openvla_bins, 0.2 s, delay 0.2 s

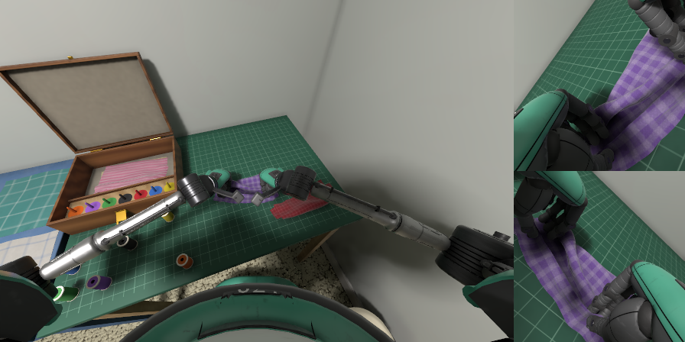R 35 74 596, -3 60 80, -45 -72 53, 0, tips 15 38 125, 21 52 126, 4 50 125, -12 47 122, -28 49 109. L -113 73 621, -1 56 83, -22 81 -55, 13, tips 16 -32 123, 21 -60 125, 4 -59 125, -13 -55 122, -28 -56 109. Base. Head 0 48. Camera 549, 0 -61 -79

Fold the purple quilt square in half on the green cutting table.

128 128 128 128 128 128 0 128 128 128 128 128 128 128 128 128 128 128 128 128 128 128 128 128 128 128 128 128 111 128 133 128 128 121 128 128 121 128 128 119 127 129 118 127 128 128 128 128 128
